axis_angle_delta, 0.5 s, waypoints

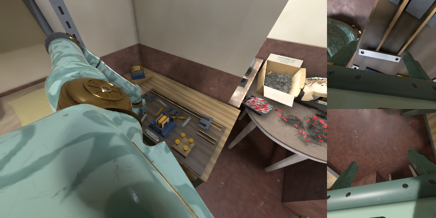R 371 -187 976, 0 -1 -100, 0 100 -1, 110. L 185 534 858, 1 0 -100, 81 59 1, 103. Base. Head 60 48. Camera 85 68 1437, 34 58 -74, 86 -51 0

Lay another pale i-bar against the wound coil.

right position: 0.0 0.0 0.0
left position: 0.0 0.0 -0.4; rotation: 0.43 -0.85 0.30 0.1; gripper: 6.3
base: 0.0 0.0 0.0
head: -0.1 0.0
